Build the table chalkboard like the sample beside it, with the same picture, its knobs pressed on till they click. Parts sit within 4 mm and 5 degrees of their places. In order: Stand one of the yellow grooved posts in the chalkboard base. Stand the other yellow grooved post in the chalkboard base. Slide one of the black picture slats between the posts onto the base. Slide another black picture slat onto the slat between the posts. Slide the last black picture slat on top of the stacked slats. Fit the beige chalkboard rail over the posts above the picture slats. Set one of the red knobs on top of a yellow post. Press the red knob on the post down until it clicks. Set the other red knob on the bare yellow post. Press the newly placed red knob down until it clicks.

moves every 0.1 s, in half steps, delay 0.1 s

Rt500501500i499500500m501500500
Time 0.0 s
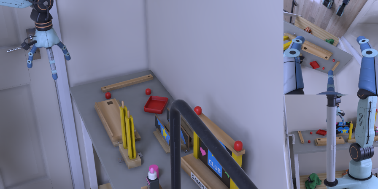C532 R406699627499600500467500594142t500418647i571541647m429541647e340610578

R509500484500508500500t500512500i490494500m510494500
R524498461500520500500
R539496438500538500500t500511500i491495500m509495500
R550496421500556500500t500507499i491495499m509495499
R552498415500568500500t500506500i491495500m509495500
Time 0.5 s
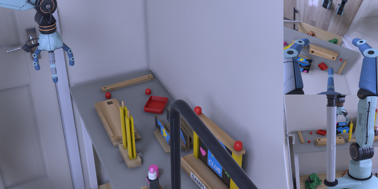C532 R412698618499600500487500599122t500431647i560535647m440535647e339610578

R551500417498574499500t500505500i491495500m509495500
R548502420498576499500t500506500i490494500m510494500
R548504422498576499500t500507500i490494500m510494500
R547506424499574498500t500508500i490494500m510494500
R548510422499574498500t500508500i490494500m510494500
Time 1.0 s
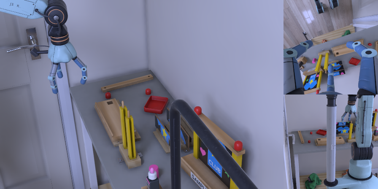C532 R426699596499600501554500584094t500441647i546526647m454526647e344611580

R551516419498574499500t500508500i490494500m510494500
R551524419498568499500t500508500i490494500m510494500
R542534433498554499500t500508500i489494500m511494500
R527540456499538498500t500511500i489494500m511494500
R512530479499520498500t500512500i490494500m510494500
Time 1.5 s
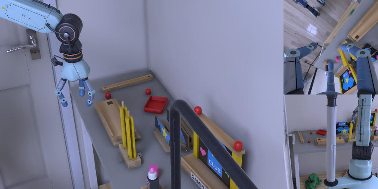C532 R438705576499600500592501539064t500453647i532518647m468518647e355614580

R502514492t500512500i495497500m505497500
Rt500512500i496498500m504498500
R500500500500500500500t500502499i497498499m503498499
Rt500509497i486492494m514492494
Rt500504499i498499499m502499499 B501500500
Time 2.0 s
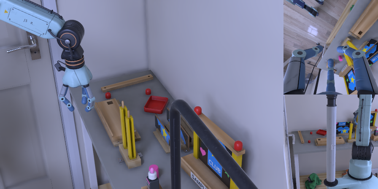C532 R439708575500600500594500533041t500467646i523513647m477513647e358614579

Rt500513497i488493495m512493495 B509501500
Rt500519493i482489489m518489489 B523503500
Rt500499501i503501501m497502501 B538505500
Rt500494503i512507505m488507505 B550506499
B555507499
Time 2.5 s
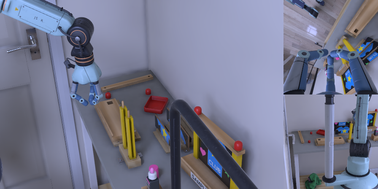C532 R452708581500600500594500533020t500477644i514507643m486508643e371614586

Rt500496502 B552506500
B544505500
B530504500
B514502500
hold
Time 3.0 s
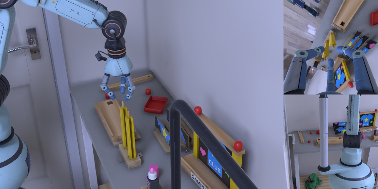C532 R471708590499600500594501533037t500473646i523513646m477513646e389614594

hold
hold
hold
hold
hold
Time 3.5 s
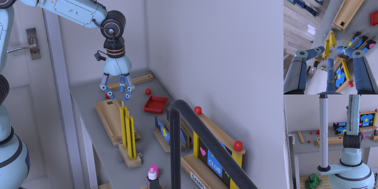C532 R470708590500600500594500533037t500473646i523513646m477513646e389614594

R503520505500498500500
R506542508500496500500
R507562506
R501572502
R498586499
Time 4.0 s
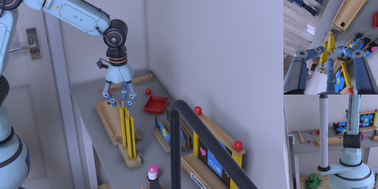C532 R471718591500600500594500535037t500473646i523513646m477513647e393616595

R498594499
R500586500
R500566500
R500536500
hold
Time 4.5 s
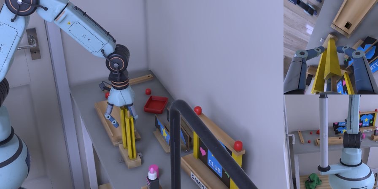C532 R471739591499600500594501535037t500473646i523513646m477513647e404621594

hold
Rt500505500i496498500m504498500
R500502500
Rt500505500i496498500m504498500
Rt500505500i496497500m504498500
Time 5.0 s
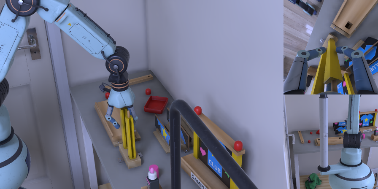C532 R471740591500600500594500535030t500477646i520512647m480512647e405621594

Rt500505500i496498500m504498500
Rt500505500i496497500m504497500
Rt500505500i499500500m504497500
Rt500505500m500500499
Rt500505500i500501499m500501499
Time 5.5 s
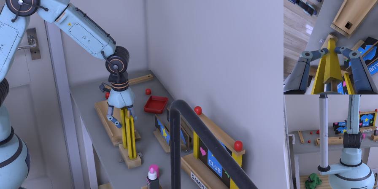C532 R471740591500600500594500535021t500485647i518510647m483509647e405621594

Rt500501500i497499499m503499499
Rt500503498i493496497m508496497
Rt500504498i491495497m510495497
Rt500504497i492496497m508496497
Rt500504498
Ri492498497
Rm508498497
hold
R500498500
R500484500
R501466502
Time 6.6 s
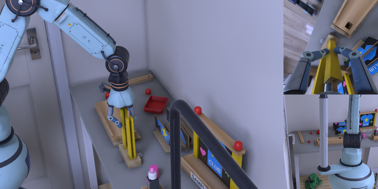C532 R471739591500600500594500535018t500487646i517509647m483508647e404621594

R499446510
R494436521
R487440546
R482452570i492499497
R479464586
